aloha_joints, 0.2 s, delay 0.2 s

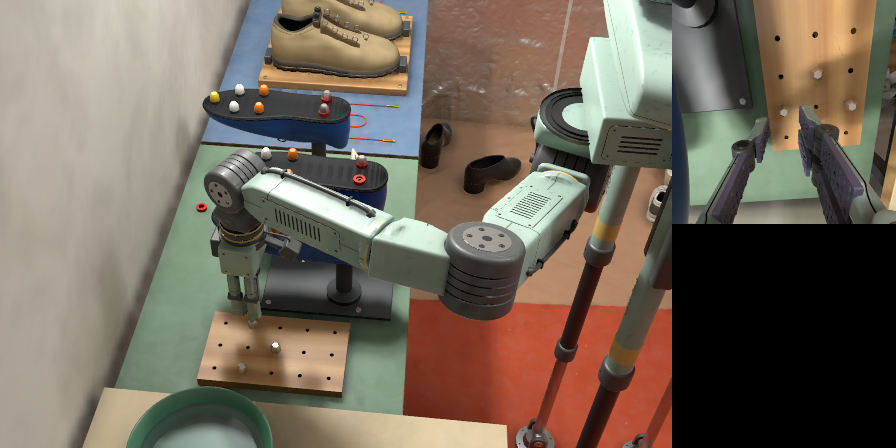R joints -70 105 92 100 -105 -86 -25, 706 170 846, 0 0 -100, 8 100 0, 30. Torso joints 599. Base. Camera 467 1027 1869, 9 -71 -70, -99 -12 0
[-1.228, 1.838, 1.602, 1.751, -1.829, -1.495, -0.430, 0.25, 0.599, 0.000, 0.000, 0.000]

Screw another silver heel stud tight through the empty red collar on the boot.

[-1.225, 1.804, 1.646, 1.768, -1.785, -1.454, -0.533, 0.25, 0.600, 0.000, 0.000, 0.000]
